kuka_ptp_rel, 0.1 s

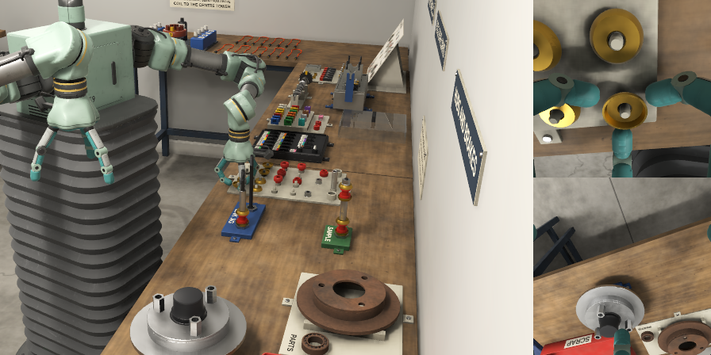R joints 108 70 -83 117 -126 137 121, 383 -369 284, 1 0 -100, 55 84 0, 142, tips 0 -82 147, 71 41 147, -71 41 147. L joints 66 54 -87 123 -143 101 -9, 383 242 5, 0 0 -100, 66 -75 0, 41, tips 0 29 133, 25 -14 132, -25 -14 132. Torso joints 412. Base. Camera 1246 -1190 776, -43 81 -40, 87 49 3

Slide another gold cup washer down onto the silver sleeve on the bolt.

L: GRIP(39.1)
L: SET_thumb({thumb_x 0.0, thumb_y -3.0, thumb_z 0.0})
L: SET_index({index_x -2.1, index_y 0.4, index_z 0.1})
L: SET_middle({middle_x 2.1, middle_y 0.4, middle_z 0.1})
